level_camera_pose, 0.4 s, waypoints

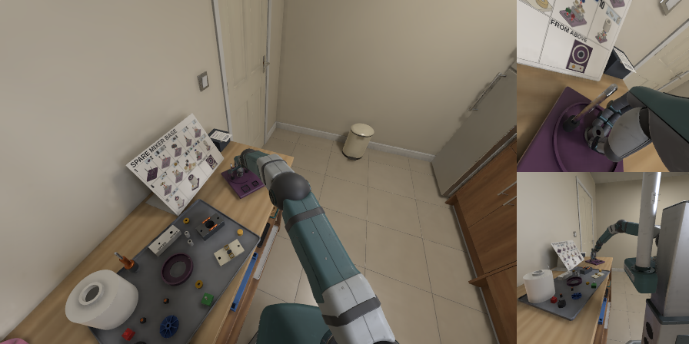R -95 738 722, -3 100 5, -34 -6 94, 12, tips 14 33 124, 23 60 125, 6 58 125. Base. Camera 780, 0 71 70, 100 0 0
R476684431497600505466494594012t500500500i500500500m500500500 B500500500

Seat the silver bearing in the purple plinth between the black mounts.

R476684431497600505466494594015t500498500i500502500m500502500
